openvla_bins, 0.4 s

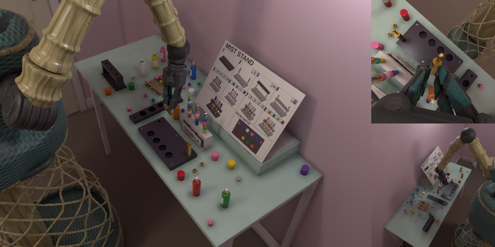R -60 -80 1419, -15 86 49, -85 -36 38, 16. Base. Camera 1901, 0 -70 -71

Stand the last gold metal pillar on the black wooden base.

94 116 185 69 82 122 0 128 128 128
